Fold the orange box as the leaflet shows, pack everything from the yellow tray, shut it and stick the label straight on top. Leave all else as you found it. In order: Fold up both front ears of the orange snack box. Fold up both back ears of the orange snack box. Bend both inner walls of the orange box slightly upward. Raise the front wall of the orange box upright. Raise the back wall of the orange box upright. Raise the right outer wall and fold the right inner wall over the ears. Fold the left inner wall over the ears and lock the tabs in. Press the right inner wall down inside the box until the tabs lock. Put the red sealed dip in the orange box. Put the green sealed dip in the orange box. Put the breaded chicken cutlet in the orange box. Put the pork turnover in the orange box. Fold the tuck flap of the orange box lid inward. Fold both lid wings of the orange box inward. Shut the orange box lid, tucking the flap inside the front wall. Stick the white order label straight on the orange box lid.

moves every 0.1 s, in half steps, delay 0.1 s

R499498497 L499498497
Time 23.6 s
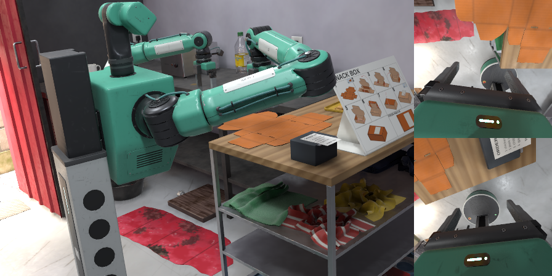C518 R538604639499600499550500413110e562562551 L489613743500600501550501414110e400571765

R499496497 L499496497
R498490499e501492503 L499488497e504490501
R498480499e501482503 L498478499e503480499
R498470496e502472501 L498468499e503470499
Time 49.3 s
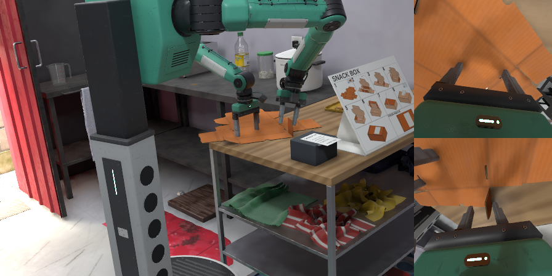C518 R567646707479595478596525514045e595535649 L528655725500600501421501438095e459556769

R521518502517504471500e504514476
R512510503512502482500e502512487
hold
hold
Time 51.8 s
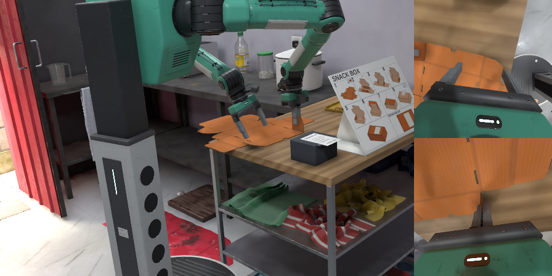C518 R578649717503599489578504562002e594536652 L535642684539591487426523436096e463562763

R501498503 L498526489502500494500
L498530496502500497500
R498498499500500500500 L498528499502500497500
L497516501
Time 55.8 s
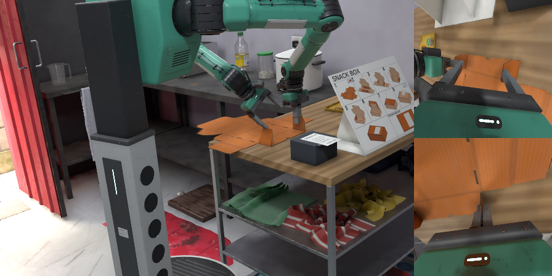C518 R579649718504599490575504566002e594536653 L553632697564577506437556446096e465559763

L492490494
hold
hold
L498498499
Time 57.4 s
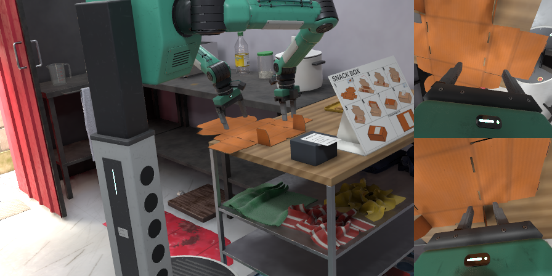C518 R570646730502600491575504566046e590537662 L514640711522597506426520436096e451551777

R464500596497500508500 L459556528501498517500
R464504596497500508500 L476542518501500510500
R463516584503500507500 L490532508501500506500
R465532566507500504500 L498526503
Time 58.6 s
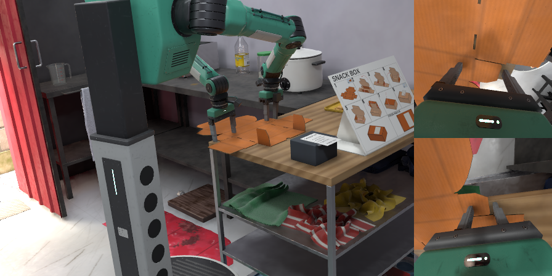C518 R556656763493600494575509566046e570552687 L504655718506600506425508434096e448557777

R486502488 L507498507e504492501
R484500484 L511498509
R482500483 L509496508
R486496488 L507494507
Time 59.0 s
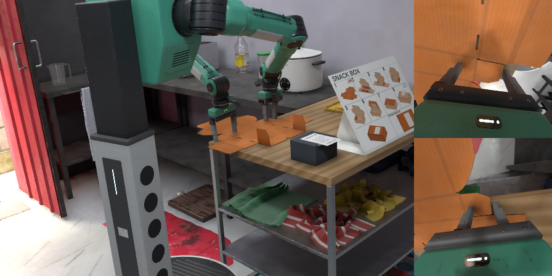C518 R555656762493600495575508566047e571551686 L505655719505600506425508434096e449556777

R491492492497500505500 L506490506503500495500
R490486493493500507500 L506482506506500492500
R490484493489500512500 L506476506511500488500
R488482492483498518500 L504474505518500481500
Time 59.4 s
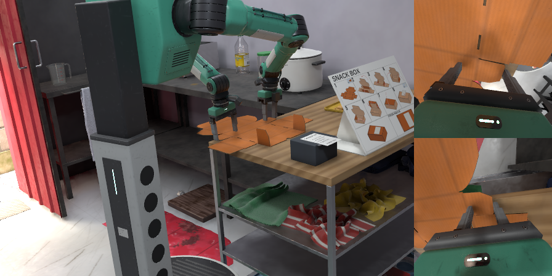C518 R555654761492599493575511565048e572551686 L506653719507599507425510435098e448555777

R488482489478498526500 L506474506522500474500
R485482487476500529500 L509472508524500471500
R480480484476500529500 L513468513524500471500
R469474474479500524500 L524464521522498474500e506488502
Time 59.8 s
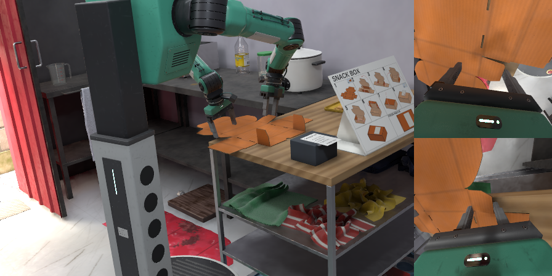C518 R554650761477595480572530563048e568554689 L506648719522595520428530438098e449554777

R458472465482498519500e498500503 L535462531519498479500e509476504
R445478453484498516507e514494490 L552464545514498483507e504468505
R433488445486498517500e518502481 L564474555514498483500
R426510438480498523500e507524483 L575492565522498474500
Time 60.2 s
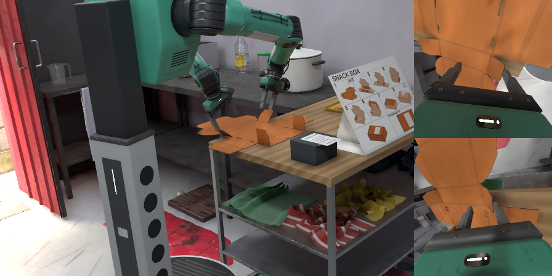C518 R550641757468591472568543559048e569551689 L509639722531591527431541440098e450549778

R429534440476498529500e489548491 L576516566528498466500
R446552454476500529500e476560500 L561542553528498466500
R467542473479500527500e469552510 L537552532523498472500
R479520481486500517500 L518518512518498476500
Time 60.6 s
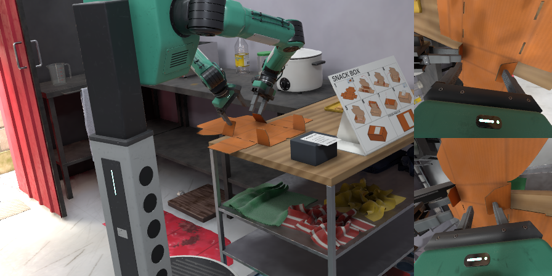C518 R537644746455580460560560552046e569557686 L521639733543581539438558447096e451549777

R481514482491500511500 L502510501512500482500
R489510488496500507500 L497510498508500488500
R496508495498500503500 L499508502
R500498500 L502498501
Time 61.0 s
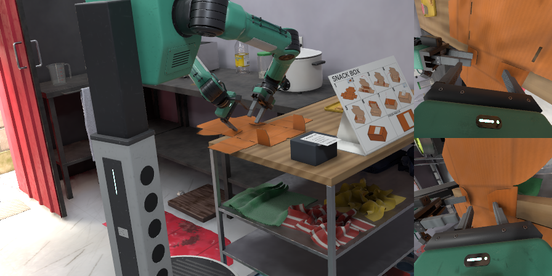C518 R534648744447572454554570547046e565562688 L524643735552572546446570453096e452555775

R502484501502500497500 L498486499498500503500
R506462506508500491500 L493464496493500510500
R512442508514500483500 L491446489487500515500
R526436505518498476500 L491442474479502520500e499446516
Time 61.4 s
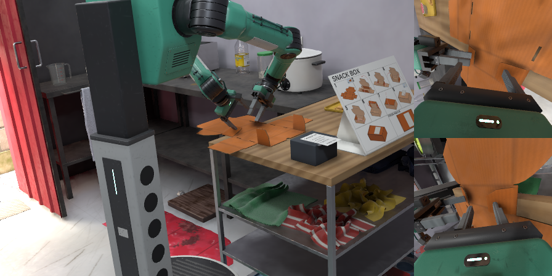C518 R535645745449574456555568549046e567560686 L524640735550574545444567451096e452552776

R544446503518498473500 L488454456474504521500e502452511
R570470506517496471500e526446491 L482476433472504520500
R592490514516496470500 L473496412471506519500
R603504523512496472500 L460510401471506514500
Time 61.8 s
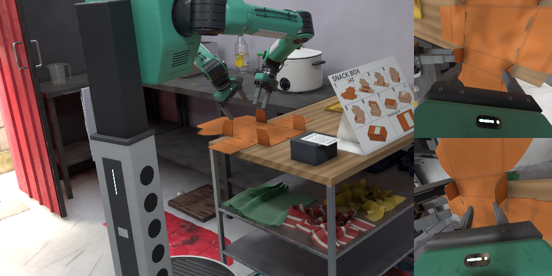C518 R545635746466588466566548558046e577546681 L521631726539587529434548442096e452543778

R606512528511498473500 L451518400474504514500
R603520530513498473500e486500517 L450526402473504515500e509542482
R601524529515498474500 L453530406474504514500e506544480
R583532524522500486500 L459538422481502514500e507544478
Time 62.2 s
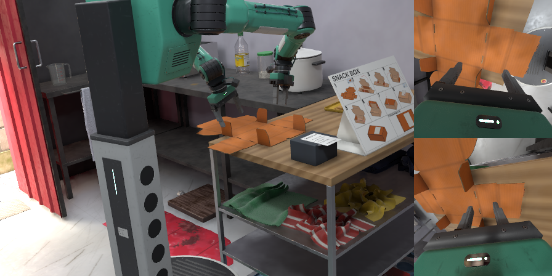C518 R568637752485595474572528563046e577543682 L512635704529595508428528437096e454551775

R562542520529502500500 L468546440489500512500
R549550513532504510500 L475552454493500510500
R539552510531504511500 L480554462493500510500
R523546506525504509500 L485546476497500508500
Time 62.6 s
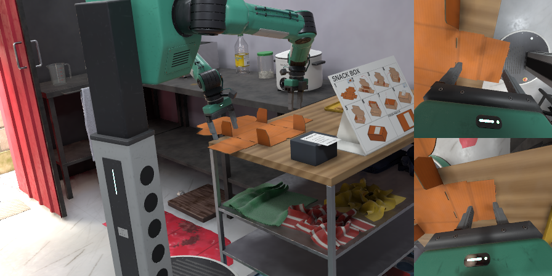C518 R583646758487599493574514566046e578549679 L506644690520598498425514435096e456561769

R512536503517502507500 L490536486497500505500
R502526501 L496528495
R496520499 L497524501
R494512498 L499512502
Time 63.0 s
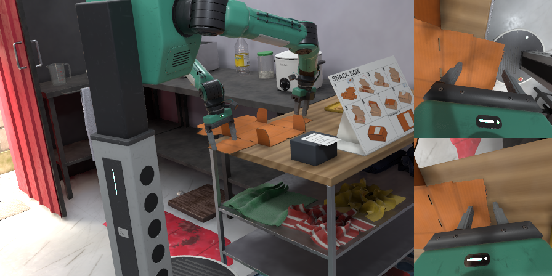C518 R587655759481598506574510566046e578556675 L504653686516599495425509434096e456567766

hold
R497506498
hold
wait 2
R489504491 L505498503
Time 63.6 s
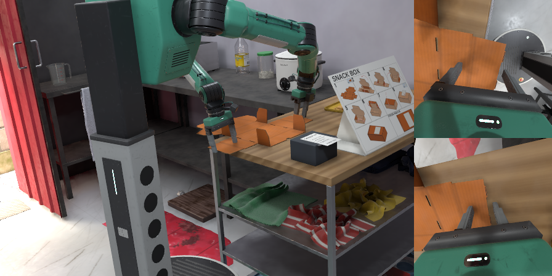C518 R587656759482598507575509566046e578557675 L504655686516599495425509435096e456568766

R483502486 L512496508
R480500484 L513496509
R480500484 L511496509
R485498487 L506494506
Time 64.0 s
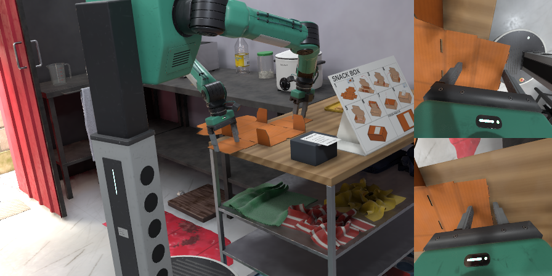C518 R586656757482598507575508566047e580556673 L506655688516599495425509435096e456567766

R488494492498500503500e497496508 L504492505504498498500
R489488495496500507500 L504486508506498494500
R489484495492500509500 L504480508507500490500
R490484493486500514500 L506476506513500485500e509486501
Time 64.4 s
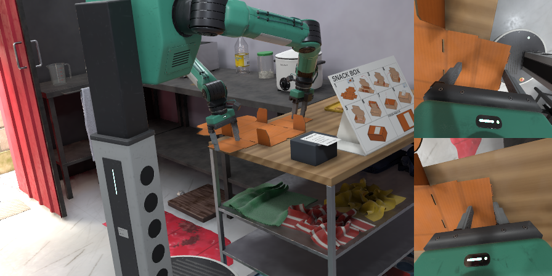C518 R585654756481598507575510566048e580554672 L507653688516599496425510434098e456566766

R487482494482500519500 L506474506518500481500e514486497
R482478491480500523500 L506472509520500477500e512488496
R478474486483500522500 L511470512517498478500
R470472480488500514500 L522466522512498486500
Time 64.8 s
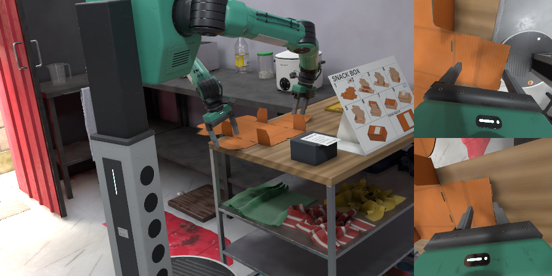C518 R585650756470595497573525564048e576555678 L507648688527596506427525436098e459564765

R461472472 L532466528507500493500
R456478465 L538474533
R465478469 L532478528
R480480484 L516482516
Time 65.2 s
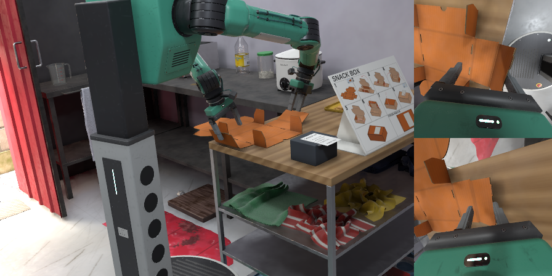C518 R579644752466594493571531563046e581552673 L512641693532594510428531438096e460559767

R496482499 L497484501
R508472513 L482476488500500500500
R518458517501500498500 L478460483499498502500e507480504
R509442501502502494500e514462490 L493444493495496504500
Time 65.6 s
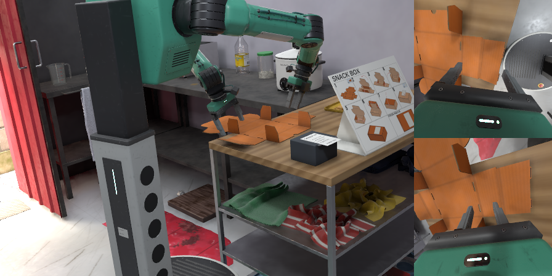C518 R578640751465593492571532562046e583550671 L513637694533594511429532438096e460557768

R498438482502508489500e529450467 L512440511494490506500
R496458473498516489500e524462468 L521460519495478504500
R501486469492524490500e514480483 L523484520497468501500
R506500470488526489500 L523500523497464498500
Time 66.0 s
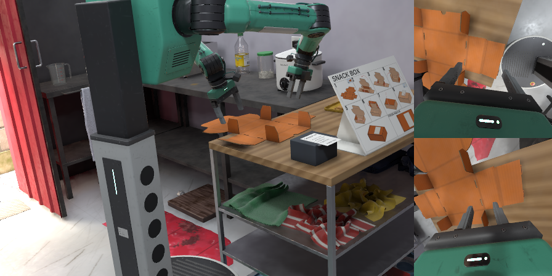C518 R580630749471595494577527558046e588541666 L514626695529595510434528430096e460551770

R507502468488528489500 L525502524497464498500
R505504467489528488500 L523504523498464499500
R507504464489528488500 L523504520498464499500
R507502464488528489500 L523506520498464499500
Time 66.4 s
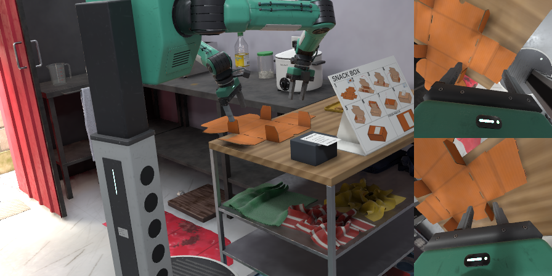C518 R582630742477597492589524538046e590538661 L520627700526595515455526414096e460555769

R508502462488528489500 L523508520498464496500
R507502464491528492500 L519510518496464495500
R507502464494528494500 L518508517494464494500
R508502462498528496500e511492473 L514510514493464493500e492518497
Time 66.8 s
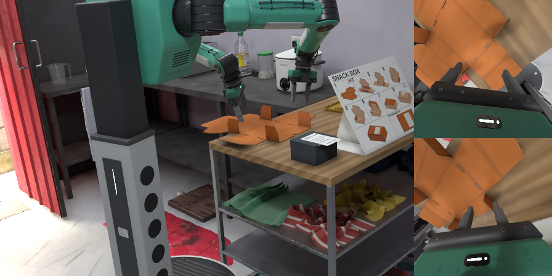C518 R584631734483598488597519516046e592535657 L525629704524595520481525405096e459560767

R510502461498528496500 L515510513492466490500
R510502461498530496500 L515512513492466490500
R511502459498530496500 L513514513491466492500
R511502459498530496500 L513514513491466492500
